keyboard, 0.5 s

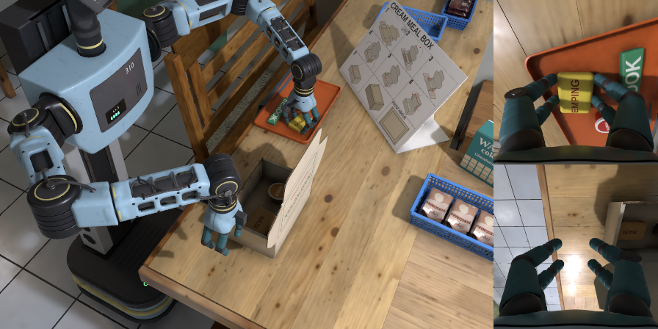R -43 966 607, 0 100 0, 48 0 88, 38, tips 19 -27 131, 19 27 131, -19 27 131, -19 -27 131. L 176 1116 1133, 0 100 1, -72 -1 69, 48, tips 19 32 130, 19 -33 131, -19 -33 131, -19 32 131. Base. Camera 1139, 1 76 65, 100 -1 0

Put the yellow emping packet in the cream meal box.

L> r47 x15
